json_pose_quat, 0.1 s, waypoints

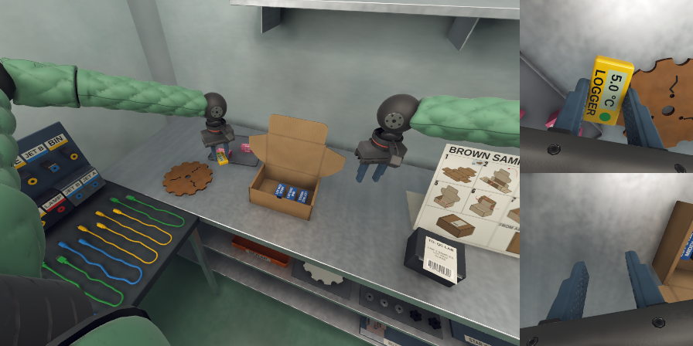R 683 -125 205, 0 0 -100, -38 93 0, 40. L 716 390 126, 0 0 -100, -70 72 0, 35. Base. Camera 141 30 659, 69 24 -69, 33 -95 0
{"right": {"position": [0.683, -0.125, 0.205], "rotation": [0.000, -0.191, 0.982, 0.000], "gripper": 0.040}, "left": {"position": [0.716, 0.390, 0.126], "rotation": [0.003, -0.376, 0.927, 0.001], "gripper": 0.035}, "base": [0.000, 0.000, 0.000]}

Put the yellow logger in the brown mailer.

{"right": {"rotation": [0.001, -0.193, 0.981, 0.000]}, "left": {"position": [0.700, 0.359, 0.127], "rotation": [0.002, -0.294, 0.956, 0.001], "gripper": 0.033}}
